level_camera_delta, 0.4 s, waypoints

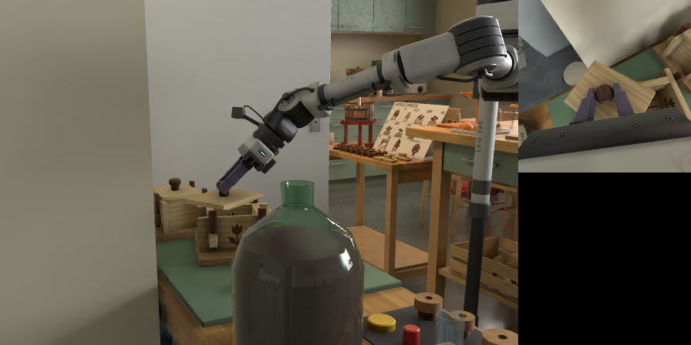R -77 240 1140, -70 71 -9, -13 0 99, 31. Base. Camera 432, 0 18 98, 100 1 0

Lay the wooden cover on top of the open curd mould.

R510495571500551500490 B500500500
